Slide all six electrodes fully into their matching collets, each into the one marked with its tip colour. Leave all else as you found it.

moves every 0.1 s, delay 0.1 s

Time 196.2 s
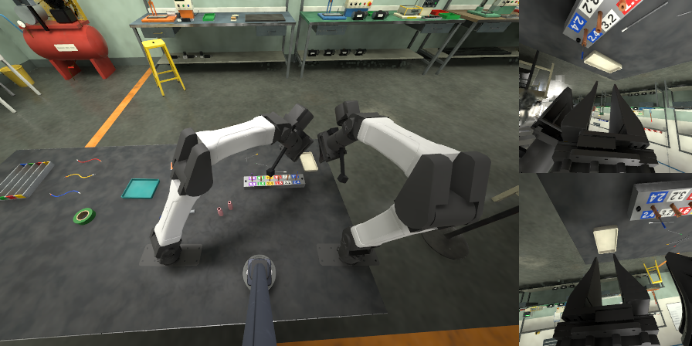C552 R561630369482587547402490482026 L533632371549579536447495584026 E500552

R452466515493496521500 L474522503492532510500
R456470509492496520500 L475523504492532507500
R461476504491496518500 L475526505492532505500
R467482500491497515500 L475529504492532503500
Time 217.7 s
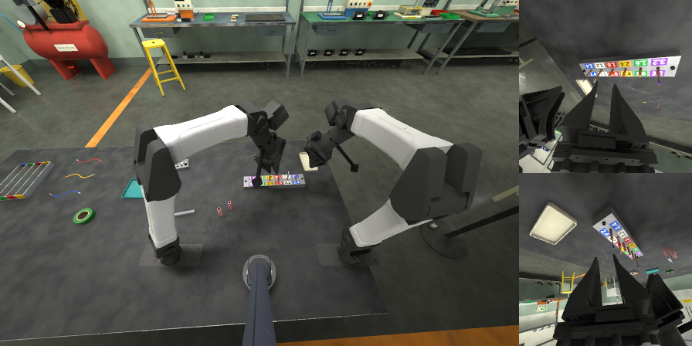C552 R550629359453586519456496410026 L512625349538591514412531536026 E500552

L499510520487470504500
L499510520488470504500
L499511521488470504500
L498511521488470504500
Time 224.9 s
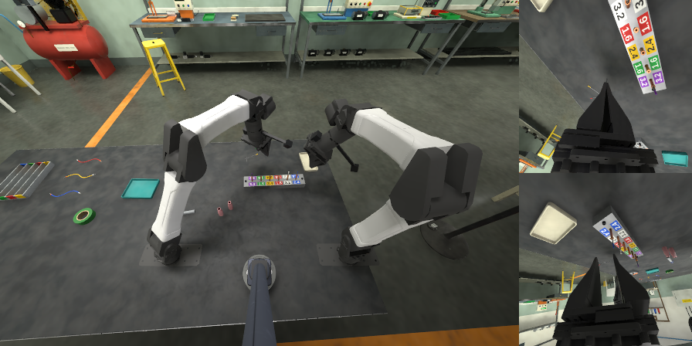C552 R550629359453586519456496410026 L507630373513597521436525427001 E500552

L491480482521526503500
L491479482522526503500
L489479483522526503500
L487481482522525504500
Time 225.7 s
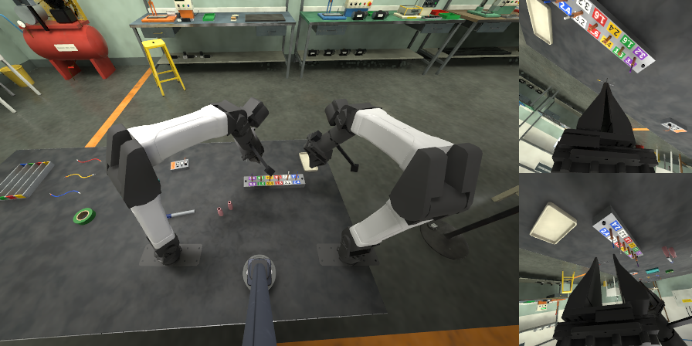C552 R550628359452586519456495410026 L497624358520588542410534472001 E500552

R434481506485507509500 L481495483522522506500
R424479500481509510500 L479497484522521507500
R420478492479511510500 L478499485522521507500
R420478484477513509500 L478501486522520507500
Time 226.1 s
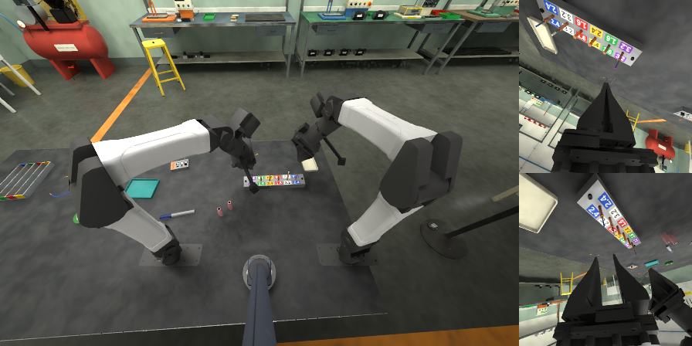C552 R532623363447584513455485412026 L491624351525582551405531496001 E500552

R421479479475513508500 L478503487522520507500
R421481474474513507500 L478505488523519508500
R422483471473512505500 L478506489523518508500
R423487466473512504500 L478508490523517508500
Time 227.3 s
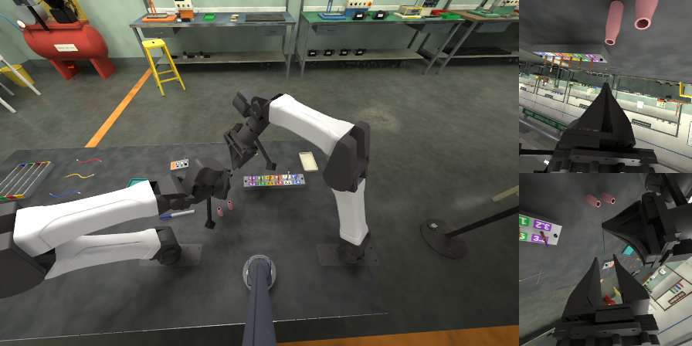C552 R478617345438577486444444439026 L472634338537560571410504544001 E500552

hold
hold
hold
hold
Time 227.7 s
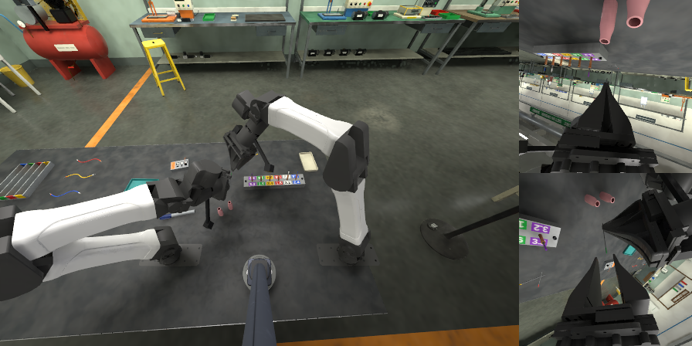C552 R477617346438577487443444440026 L471634338538558572411501546001 E500552

hold
hold
R493513500500501498497
R487519498501501497496
R482526497
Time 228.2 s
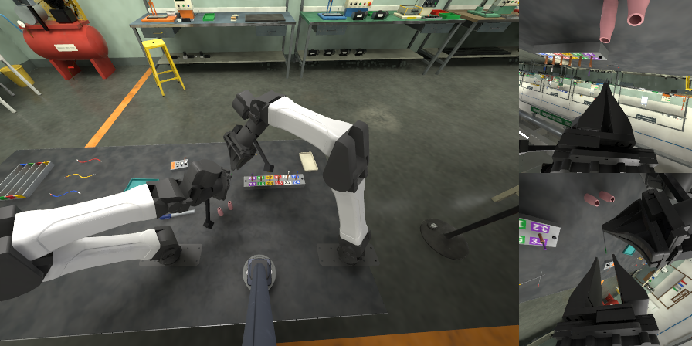C552 R476618346438577487443444440022 L471634339538557572411501546001 E500552

R479532496
R481532497
R486528500
hold
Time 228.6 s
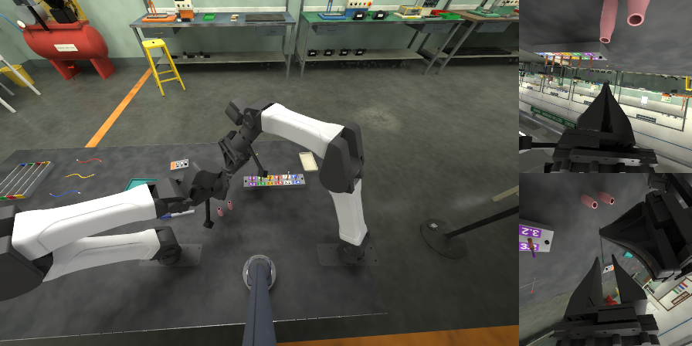C552 R471623344439578487443445439022 L471634339538557572411501546001 E500552

R494514503
hold
R497511501500501498497
R498511501500501498496
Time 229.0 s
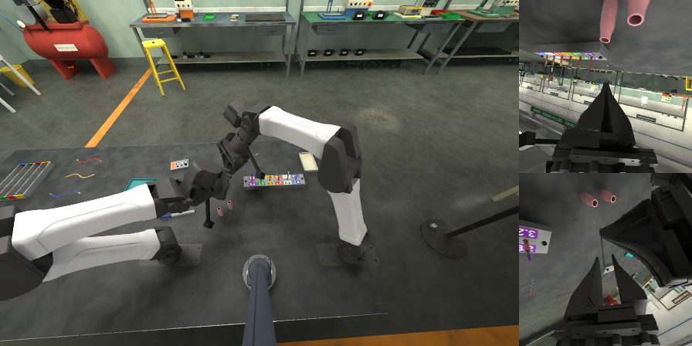C552 R470624344438578488443445439019 L471634339538557572411501546001 E500552

hold
R498511500500501498497
hold
R498511500499500498497
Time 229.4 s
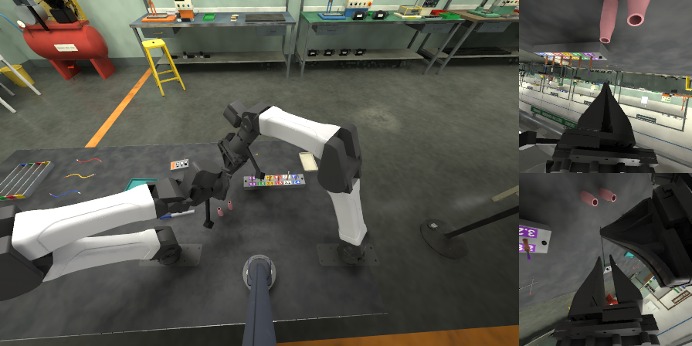C552 R470624344438578488442445439015 L471634339538557572411501546001 E500552

hold
R498510500499500498497
hold
R498509500500500498497
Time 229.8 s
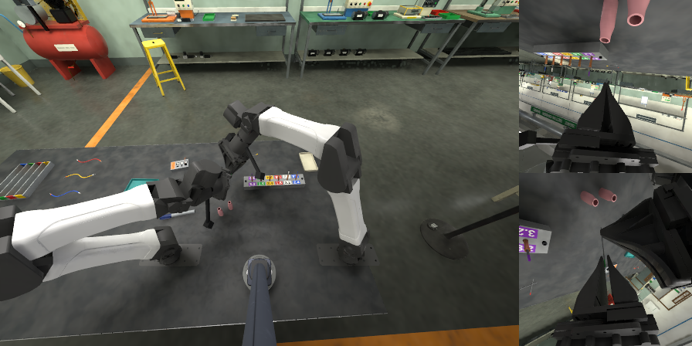C552 R470625344438578488442445439008 L471634339538557572411501546001 E500552

hold
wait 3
L499500501502500500525
hold
hold
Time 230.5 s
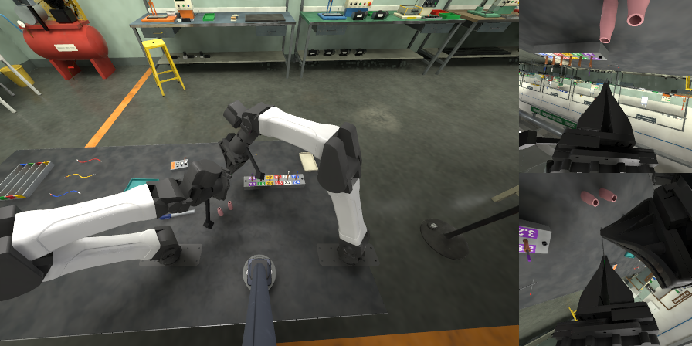C552 R470625344438578488442445439000 L471634339538557572411501546014 E500552

hold
L499501500
hold
R501505504500501498500 L498497496
R506498511502501497500 L495488490501499499500
R515487518506502497500 L492484487497497500500
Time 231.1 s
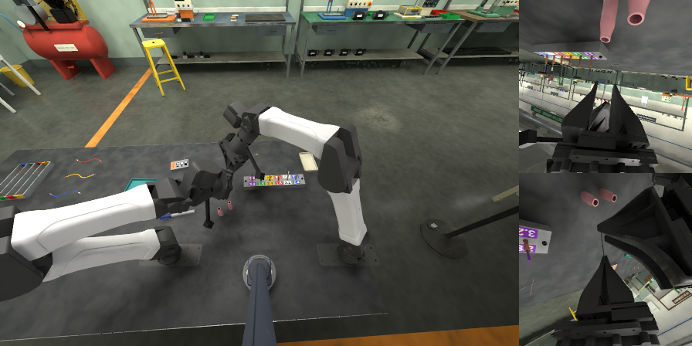C552 R470625345438578488442445439001 L472633338539557573411501546026 E500552

R525474524514504495500 L487485489491494504500
R536472526519505493500 L487487498486491508500
R547478525521506489500 L489490507483490510500
R549480523524506487500 L490497514480489510500
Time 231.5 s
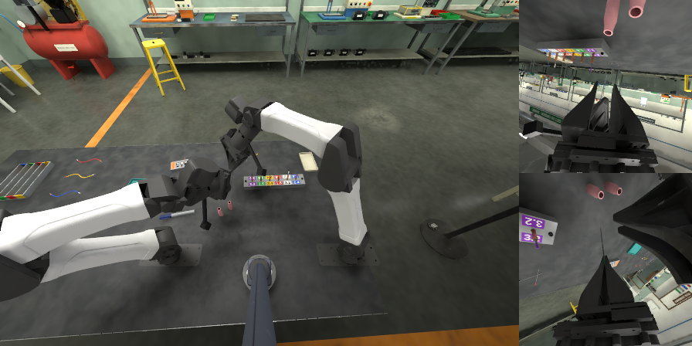C552 R475621350441581497438453437001 L470628337535561571410502543026 E500552

R549486524525506487500 L490503517479490509500
R547498525524506486500 L492504519478491507500
R547507526523507485500 L494505520479491505500
R543512527522507486500 L495506520479492504500
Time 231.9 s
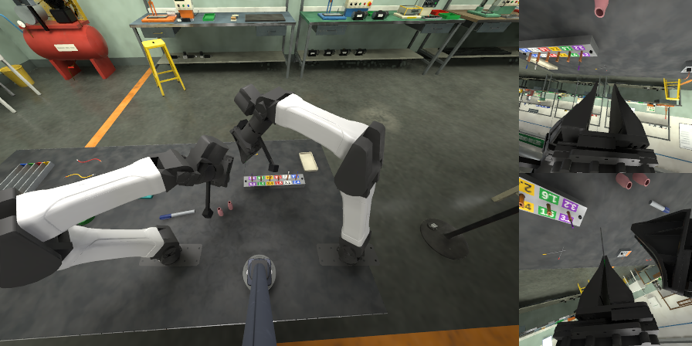C552 R487617354450585516431473433001 L468628345521575563405500532026 E500552

R538512525521506488500 L495507518481492503500
R529510522518505492500 L495507515482493502500
R520509518515503495500 L495507511485494501500
R512507515 L496505508487495500500
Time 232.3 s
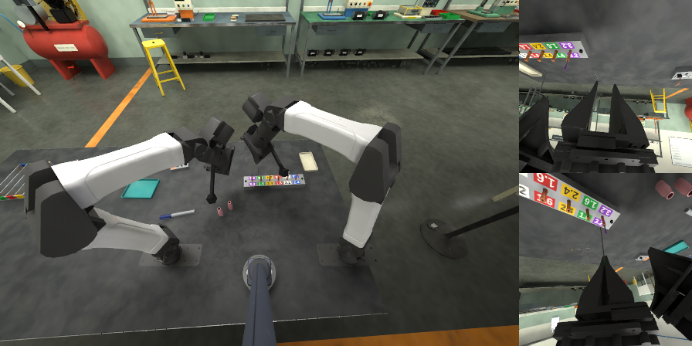C552 R498623358463588530426492434001 L466629352513585551403500524026 E500552

R505504513 L498504505
R502501510 L500502502493498499500
hold
hold
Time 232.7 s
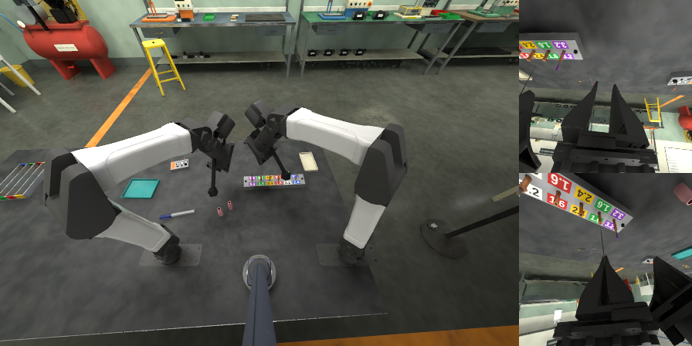C552 R499627360465587535425496434001 L466631354511589545402501520026 E500552

L501499500
hold
hold
hold
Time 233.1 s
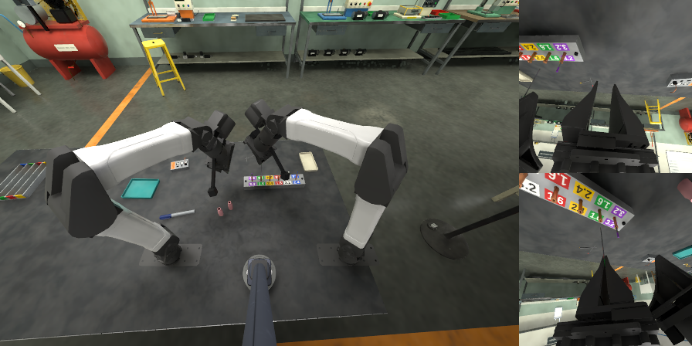C552 R499627361465586536425497434001 L466631354511589544402502521026 E500552

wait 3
R501497501503499503500
R498501498503497504500
R498503498503497505500
R497502498504497505500
R496499500504497505500
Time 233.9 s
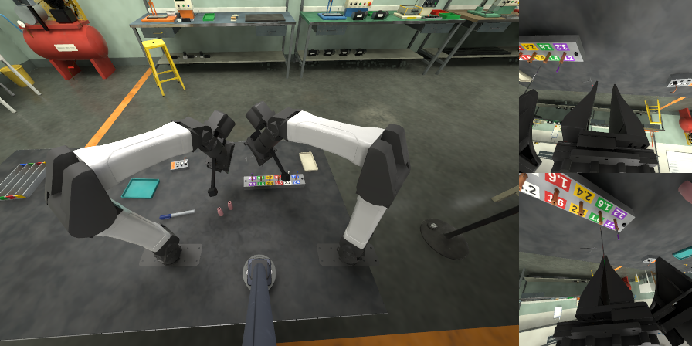C552 R499629360464586536426496433001 L466631354511589544402502521026 E500552

hold
hold
hold
hold
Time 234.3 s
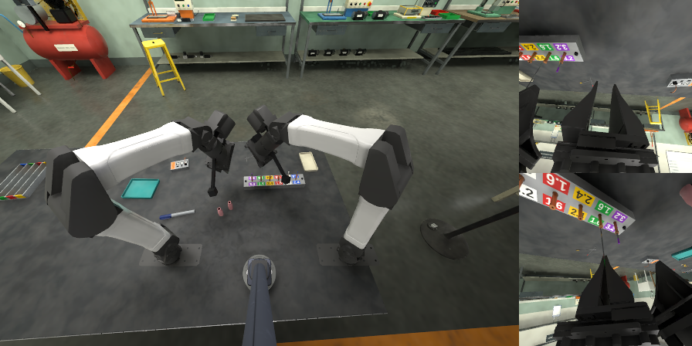C552 R499630360462585537426496432001 L466631354511589544402502521026 E500552

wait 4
R499501499500500501500
R499507500498501499500
R499513500497502498500
R499518500496502497500
R498517501
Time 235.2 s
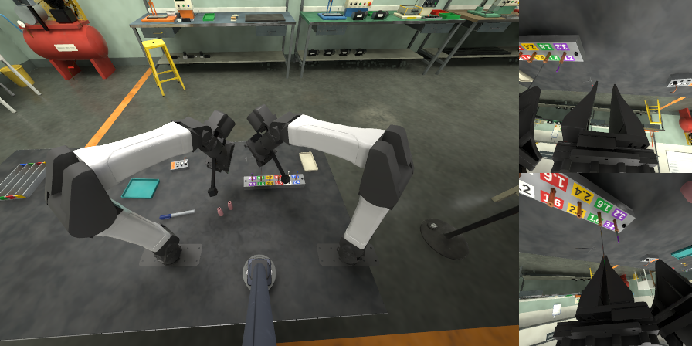C552 R498631360462585537426496433001 L466631354511589544402502521026 E500552

R497514502497501499500
R497508503499501500500
R496504504
hold
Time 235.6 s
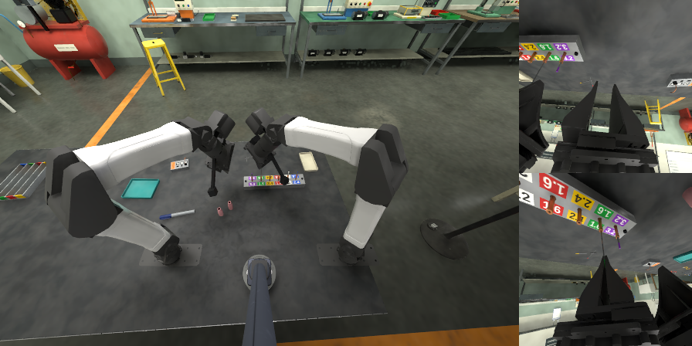C552 R498633360464586535426496433001 L466631354511589544402502521026 E500552

hold
hold
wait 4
R498507503500502500500
R500511502500502499500
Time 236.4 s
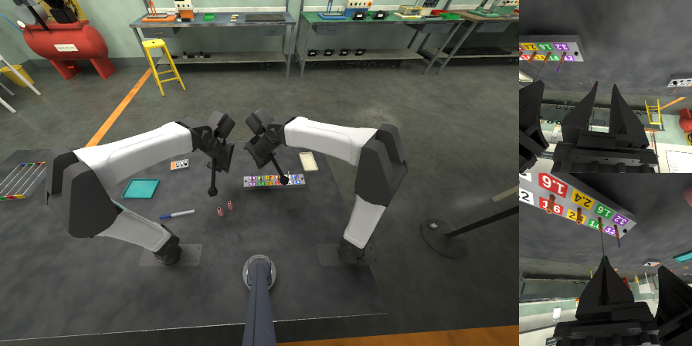C552 R498633360463586535426496433001 L466631354511589544402502521026 E500552

R501516502500501499500
R501520501
R501525499499499499500
R500525499499498499500
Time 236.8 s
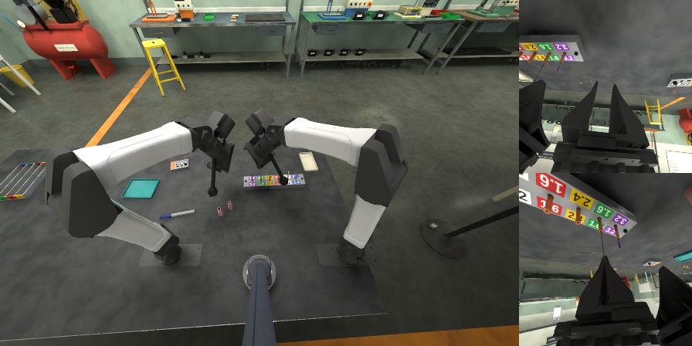C552 R498635360463586536426496433001 L466631354511589544402502521026 E500552

R499526499
R498526499499497500500
R498525499
R498523499
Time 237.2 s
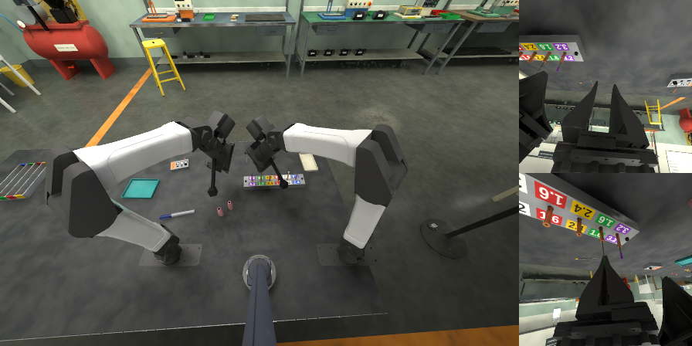C552 R498640360463586535426496433001 L466631354511589544402502521026 E500552

hold
R498514499499499500514
hold
R499509499
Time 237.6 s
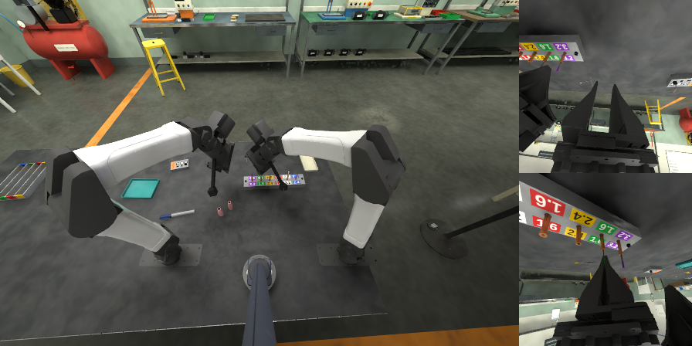C552 R498643360463586535427496432015 L466631354511589544402502521026 E500552

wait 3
R499494499500499501500
R499481500501498502500
R499473500
R499465500501499502511 L501499502
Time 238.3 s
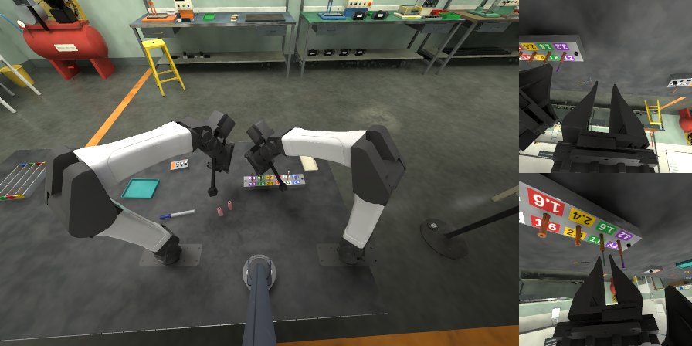C552 R498643360463586535427496432015 L466631354511589544402502521026 E500552

R500460502501499503500 L504498507498503500500
R504460503499499503500 L509498515497508500500
R514468506492500504500 L516497527497515500500
R525477511484501505500 L521498536497521500500
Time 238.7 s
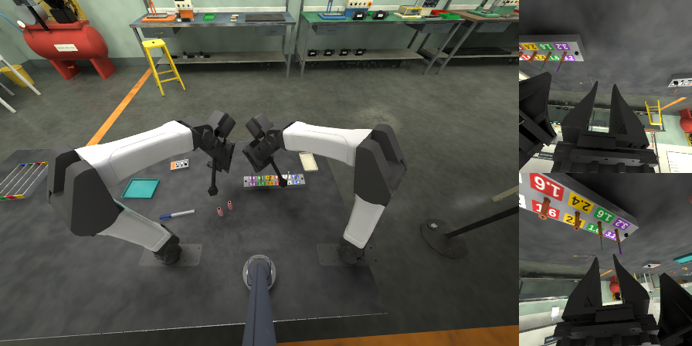C552 R497635361461585536427495432026 L467631356512590543403502523026 E500552

R534481514479501507500 L525501541497526500500
R538485512476501510500 L525503543497528500500
R536489505474500512500 L525507544497530499500
R533488498474499514500 L523510544498530499500
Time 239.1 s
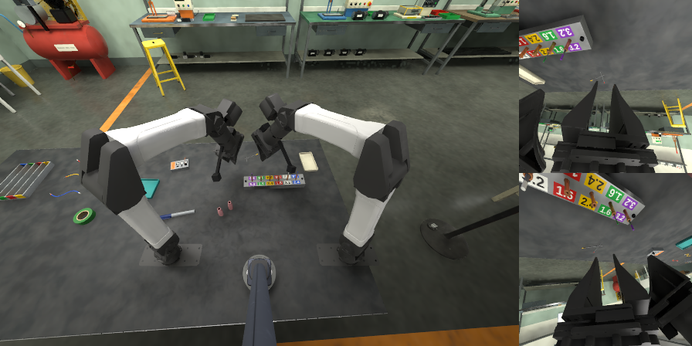C552 R507627370456585528424481438026 L474630369520590538409502542026 E500552

R527485495476498516500 L522514543499531498500
R521483495480498516500 L521518543500531498500
R514485494485498514500 L520521543500531497500
R508489493488498511500 L519524543501531496500
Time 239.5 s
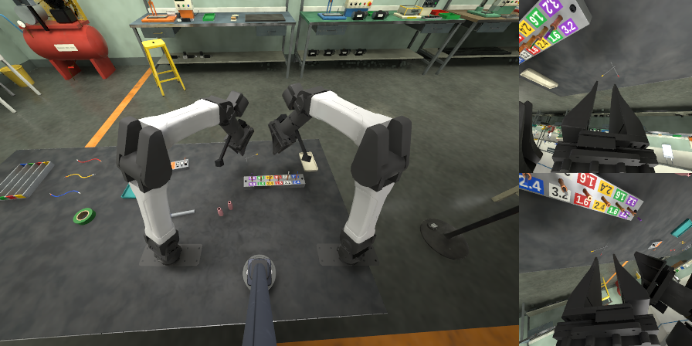C552 R518623372446583514426461445026 L481634383530590532422503563026 E500552

L517526542502529496500
L516527539504528496500
L515527535505525495500
R498499498497498503500 L514525530505521495500
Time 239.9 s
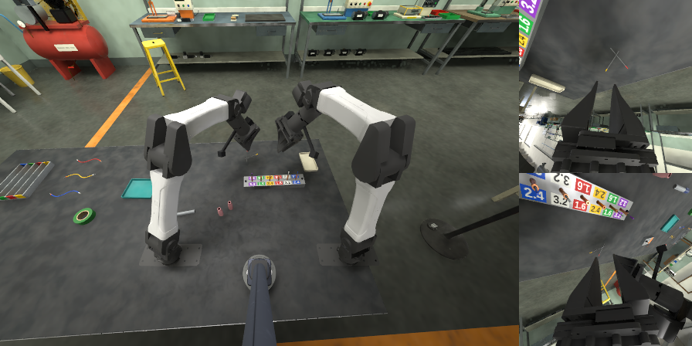C552 R519621370440580508429452448026 L486640396540588527440503580026 E500552

L509524520503516496500
L505522511502510497500
L503517505501507498500
hold
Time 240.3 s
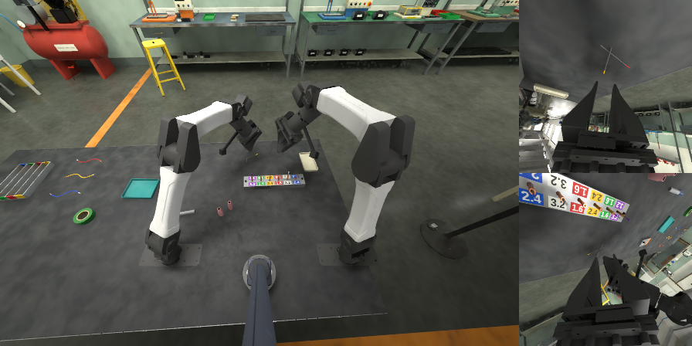C552 R519620370439579506430451448026 L488646400545586522451503587026 E500552

R499501502 L501511501
hold
hold
hold
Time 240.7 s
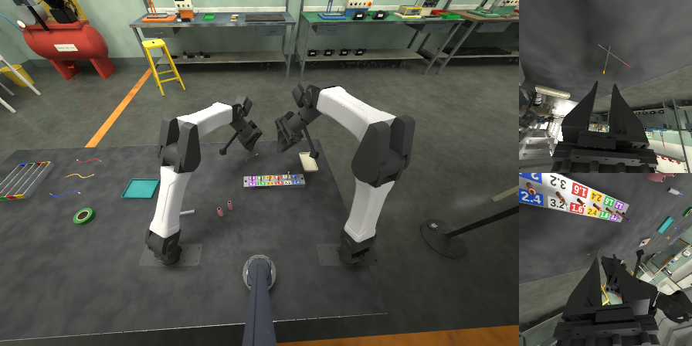C552 R519620370439579506430451448026 L489647401547586523453502588026 E500552

hold
L503509499500499500497
L506511497501498500500
L507526495500497501500
L505539494499497502500
